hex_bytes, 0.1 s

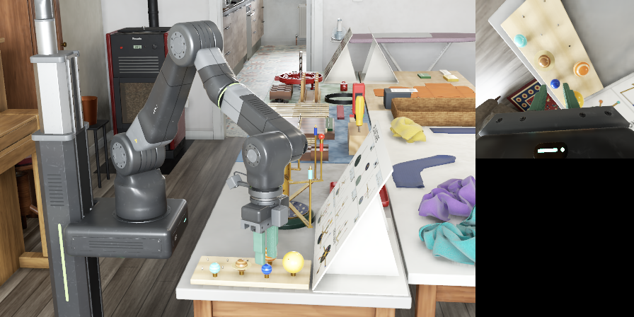R 44 590 1292, -1 100 0, 60 0 80, 32. Camera 1435, -1 28 96, 100 2 0

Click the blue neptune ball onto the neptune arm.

7FE806859800800800B40
